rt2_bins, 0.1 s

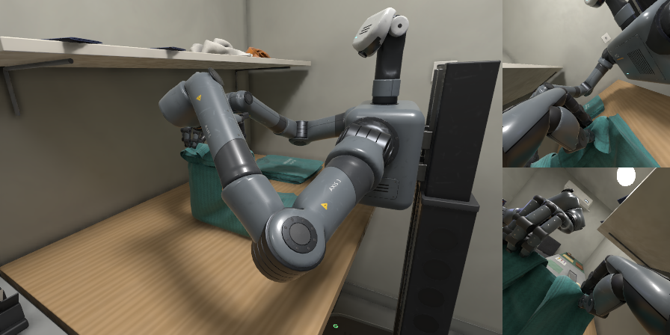R 544 188 1070, 5 58 -81, 8 81 58, 2, tips 15 35 124, 24 52 125, 6 54 126, -13 48 121. L 386 201 1071, -4 -42 -90, 8 90 -43, 2, tips 15 -32 123, 24 -51 125, 6 -51 126, -13 -49 121. Base. Camera 27 836 1251, 43 -85 -31, -89 -45 -3

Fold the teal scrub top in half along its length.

0 127 125 125 126 128 128 255 128 128 128 128 128 128 128 128 128 128 128 128 127 125 125 130 128 128 255 128 128 128 128 128 128 128 128 128 128 128 128 128 128 128
